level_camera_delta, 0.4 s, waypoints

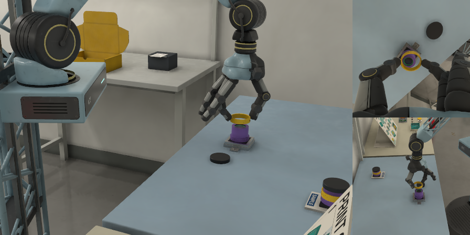R 188 400 1199, -2 100 -2, -98 -2 -18, 52, tips 0 -39 176, 30 112 168, 0 36 178, -30 105 171. Camera 507, 0 33 94, 100 -1 0

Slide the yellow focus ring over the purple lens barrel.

R504511519501501499485t500504499i500503499m500494499r500500500
